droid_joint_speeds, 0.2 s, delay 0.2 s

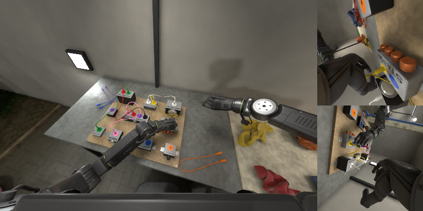R joints 64 86 -82 120 134 -16 -130, 493 -260 220, 86 13 -50, -15 99 0, 31, tips 13 9 91, 13 70 92, 5 36 62, -8 34 55, -18 32 50. L joints 14 18 -47 105 -138 32 86, 471 -78 74, 85 -32 -42, 35 94 0, 5, tips 15 -27 91, 15 -51 93, 6 -38 52, -9 -36 47, -18 -36 42. Torso joints 821. Base. Head 0 50. Camera 130 -2 621, 64 0 -77, 0 -100 0

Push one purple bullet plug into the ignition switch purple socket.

[-0.01, 0.00, 0.00, -0.01, 0.01, 0.01, -0.02, 0.61, 0.000, 0.000, 0.000, 0.000, 0.000, 0.000, 0.000, 0.000, 0.000, 0.000, 0.000, 0.000, 0.000, 0.000, 0.000, 0.13, 0.21, 0.31, 0.66, 0.02, 0.63, 0.46, 0.62, -0.006, 0.035, 0.002, -0.003, -0.043, -0.001, 0.000, -0.001, 0.010, 0.000, 0.002, 0.008, 0.002, 0.003, 0.013, 0.003, 0.000, 0.000, 0.00, 0.00, 0.00]
